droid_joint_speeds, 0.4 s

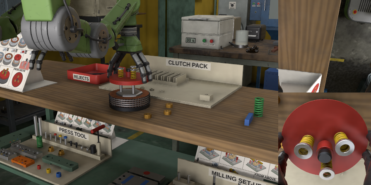R joints -14 8 54 50 120 147 43, 553 -84 1008, -1 0 -100, -1 100 0, 126, tips 19 -75 145, 18 76 145, -18 76 145, -18 -76 145. L joints 3 -25 86 54 66 -154 67, 469 219 1036, 0 -1 -100, -100 -9 0, 126, tips 18 91 135, 18 -91 136, -18 -90 136, -18 91 136. Torso joints 807. Base. Camera -449 -799 1302, 80 54 -28, 55 -83 -2

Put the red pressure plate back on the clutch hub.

[0.00, 0.00, -0.08, 0.05, 0.06, -0.07, 0.06, 0.05, 0.000, 0.000, 0.000, 0.000, 0.000, 0.000, 0.000, 0.000, 0.000, 0.000, 0.000, 0.000, 0.00, 0.00, 0.00, 0.00, 0.00, 0.00, 0.00, 0.00, 0.000, 0.000, 0.000, 0.000, 0.000, 0.000, 0.000, 0.000, 0.000, 0.000, 0.000, 0.000, 0.000, 0.000, 0.000, 0.000]
